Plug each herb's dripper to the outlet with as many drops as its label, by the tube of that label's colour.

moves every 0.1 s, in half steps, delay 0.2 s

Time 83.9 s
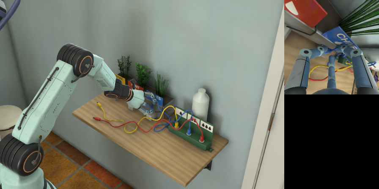C538 R510805613566568531567465435025t500479647i518510647m482510647e440695547

R498490504505500487500
R500490504505500487500
R502490505504500491500i508502502
R502492505503500493500i507501502
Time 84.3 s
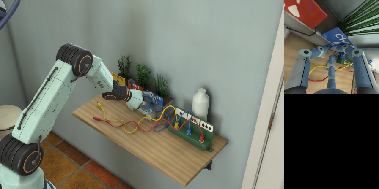C538 R509804613571562533564462434027t500479647i520512647m482510647e439695547

hold
Ri507500502
Rt500501500i506500502
Ri506499502
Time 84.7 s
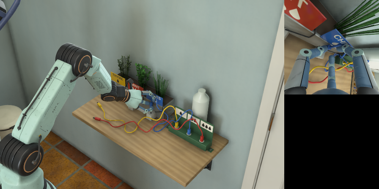C538 R509802614573559534563461433027t500479647i520512647m482510647e439695548

hold
Ri505499502
hold
Ri505498501
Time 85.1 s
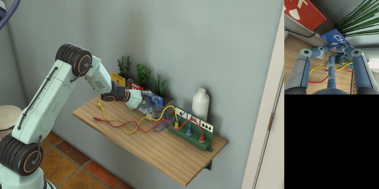C538 R509802614573559534563461433026t500480647i519512647m482510647e439695548

R504504502i505498501
R504510500i504498501
R506514501i504498501
R506512501500500500500
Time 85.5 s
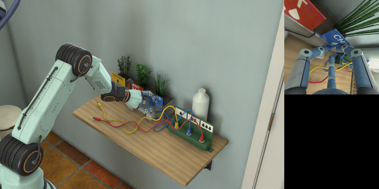C538 R509803614573558534563461433026t500480647i520511647m482510647e439695548

R506510501i503499501
R504510500501500498500
R499506497502500494500
R493506497504500491500i502499500
